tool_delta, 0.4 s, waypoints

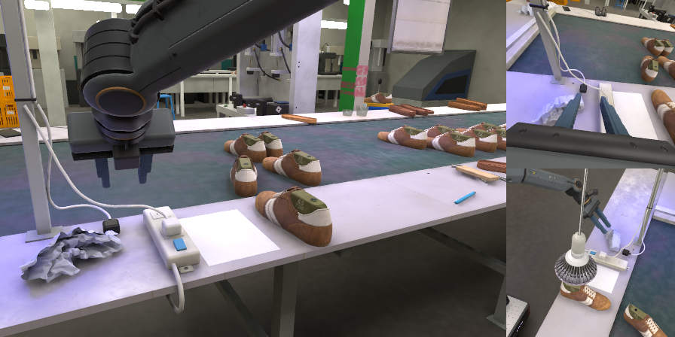R -210 199 580, -28 67 69, 92 -2 38, 46. Camera 360, 1 30 96, 100 -3 0

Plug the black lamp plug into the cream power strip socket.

R504463525506501497500
